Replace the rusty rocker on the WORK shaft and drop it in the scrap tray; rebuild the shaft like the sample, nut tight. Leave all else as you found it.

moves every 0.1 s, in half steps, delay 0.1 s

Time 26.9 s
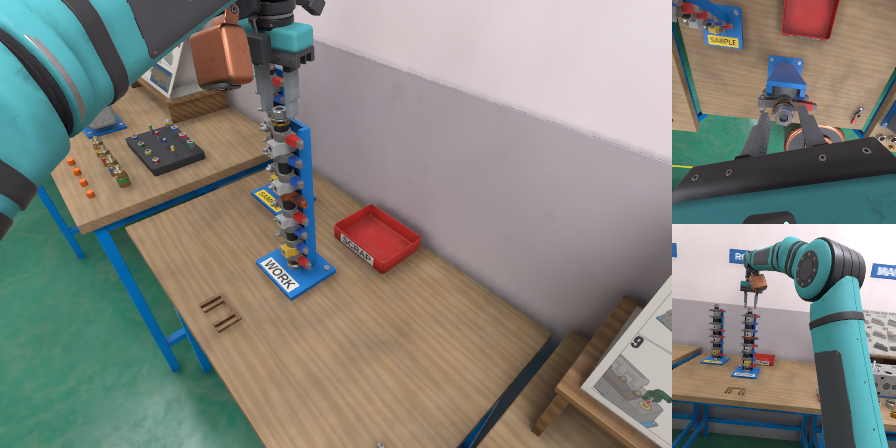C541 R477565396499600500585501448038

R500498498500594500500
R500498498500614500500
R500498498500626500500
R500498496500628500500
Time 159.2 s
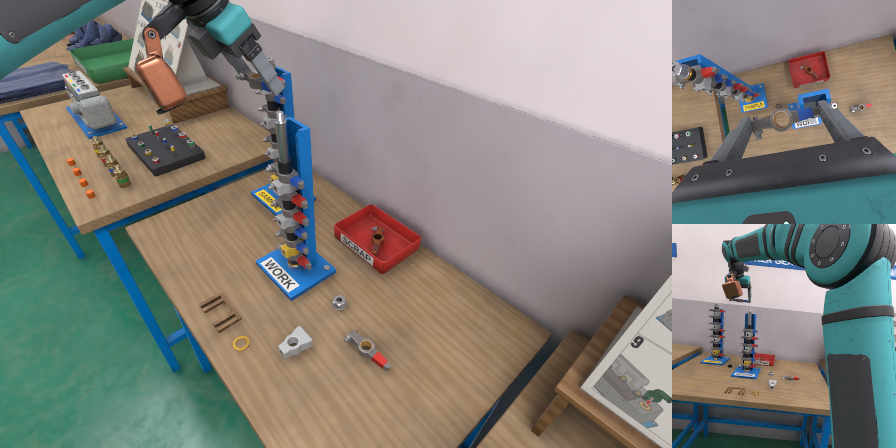C541 R472556403538587532565500424090

R544520444
R523530469
R506524488
hold
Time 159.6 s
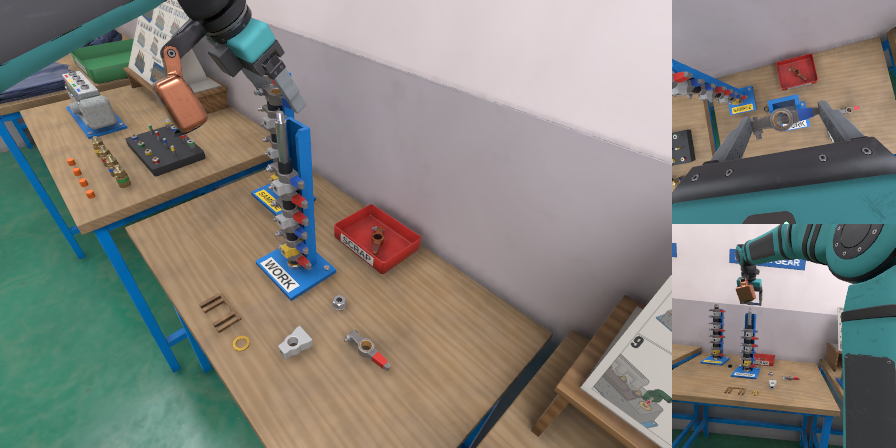C541 R478561396538587532565500424090

hold
hold
R498508496
R498524496502500500500
R498538496
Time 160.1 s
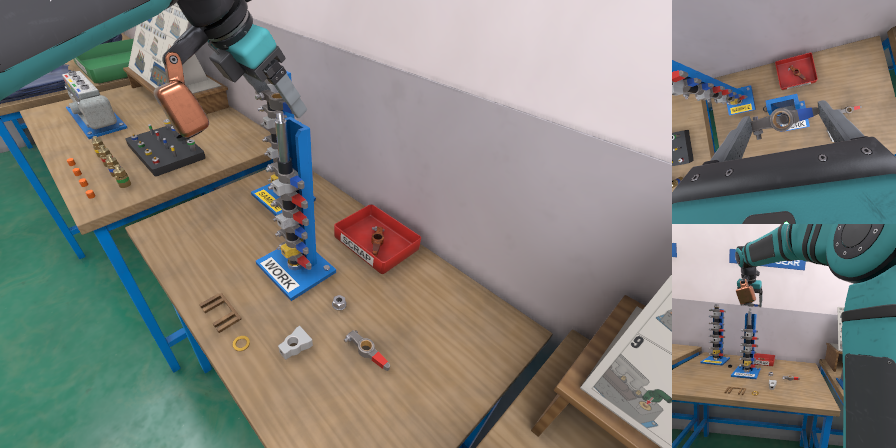C541 R478562396538587532565500424090

R498544496
R498556496
R500566496
R500572496
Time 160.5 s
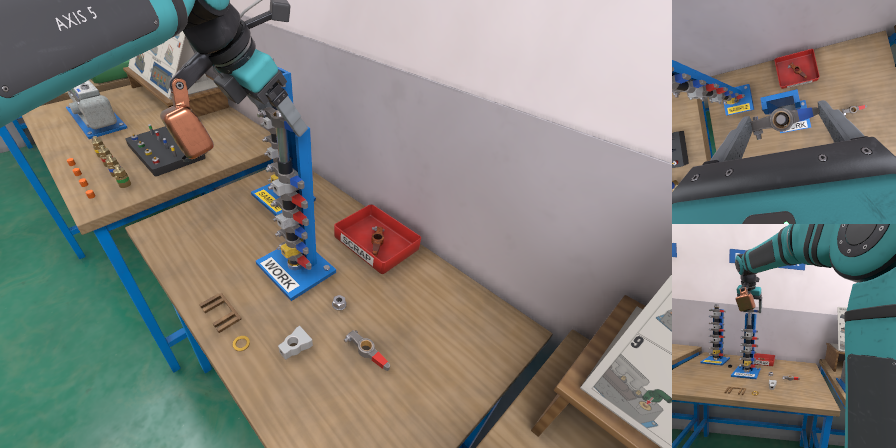C541 R478570396538587533565500424090

R500568496
R498550496
R498532496
R498512496
